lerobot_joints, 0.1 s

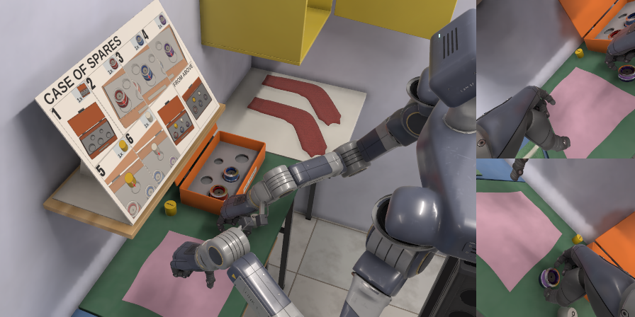R joints 13 35 -67 91 5 -79 48, 486 23 39, 0 -1 -100, 98 18 0, 30, tips 15 16 124, 15 78 125, 6 44 74, -10 40 65, -21 39 59. L joints 66 50 -78 105 44 -73 13, 500 237 117, 0 0 -100, -97 26 0, 49, tips 15 -3 125, 15 -90 125, 6 -43 74, -10 -40 66, -21 -39 60. Torso joints 591. Base. Camera 152 847 1132, 27 -69 -68, -93 -38 1
{"right_j1.pos": 12.6, "right_j2.pos": 34.8, "right_j3.pos": -67.4, "right_j4.pos": 91.1, "right_j5.pos": 5.2, "right_j6.pos": -78.9, "right_j7.pos": 48.2, "right_grip.pos": 31, "right_thumb_x.pos": 15.2, "right_thumb_y.pos": 15.8, "right_thumb_z.pos": 124.2, "right_index_x.pos": 15.4, "right_index_y.pos": 78.2, "right_index_z.pos": 125.4, "right_middle_x.pos": 6.3, "right_middle_y.pos": 43.7, "right_middle_z.pos": 74.0, "right_ring_x.pos": -9.9, "right_ring_y.pos": 40.1, "right_ring_z.pos": 65.2, "right_little_x.pos": -21.2, "right_little_y.pos": 39.0, "right_little_z.pos": 59.3, "left_j1.pos": 66.4, "left_j2.pos": 49.7, "left_j3.pos": -77.6, "left_j4.pos": 105.4, "left_j5.pos": 44.3, "left_j6.pos": -73.2, "left_j7.pos": 12.7, "left_grip.pos": 51, "left_thumb_x.pos": 14.7, "left_thumb_y.pos": -2.7, "left_thumb_z.pos": 124.6, "left_index_x.pos": 14.6, "left_index_y.pos": -90.3, "left_index_z.pos": 125.4, "left_middle_x.pos": 6.2, "left_middle_y.pos": -43.3, "left_middle_z.pos": 74.1, "left_ring_x.pos": -9.9, "left_ring_y.pos": -40.3, "left_ring_z.pos": 65.9, "left_little_x.pos": -21.2, "left_little_y.pos": -38.7, "left_little_z.pos": 59.8, "t1.pos": 591.4, "forward.pos": 0.0, "left.pos": 0.0, "turn_left.pos": 0.0}

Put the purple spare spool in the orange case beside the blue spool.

{"right_j1.pos": 13.0, "right_j2.pos": 33.5, "right_j3.pos": -67.8, "right_j4.pos": 90.2, "right_j5.pos": 3.8, "right_j6.pos": -77.0, "right_j7.pos": 48.9, "right_grip.pos": 31, "right_thumb_x.pos": 15.2, "right_thumb_y.pos": 15.3, "right_thumb_z.pos": 124.1, "right_index_x.pos": 15.4, "right_index_y.pos": 78.4, "right_index_z.pos": 125.3, "right_middle_x.pos": 6.3, "right_middle_y.pos": 43.7, "right_middle_z.pos": 74.6, "right_ring_x.pos": -9.9, "right_ring_y.pos": 40.1, "right_ring_z.pos": 65.3, "right_little_x.pos": -21.6, "right_little_y.pos": 39.1, "right_little_z.pos": 59.3, "left_j1.pos": 66.4, "left_j2.pos": 49.7, "left_j3.pos": -77.6, "left_j4.pos": 105.4, "left_j5.pos": 44.3, "left_j6.pos": -73.2, "left_j7.pos": 12.7, "left_grip.pos": 51, "left_thumb_x.pos": 14.6, "left_thumb_y.pos": -2.8, "left_thumb_z.pos": 124.6, "left_index_x.pos": 14.6, "left_index_y.pos": -90.5, "left_index_z.pos": 125.4, "left_middle_x.pos": 6.2, "left_middle_y.pos": -43.4, "left_middle_z.pos": 73.8, "left_ring_x.pos": -10.0, "left_ring_y.pos": -41.1, "left_ring_z.pos": 65.2, "left_little_x.pos": -20.9, "left_little_y.pos": -38.6, "left_little_z.pos": 59.8, "t1.pos": 591.5, "forward.pos": 0.0, "left.pos": -0.1, "turn_left.pos": 0.0}
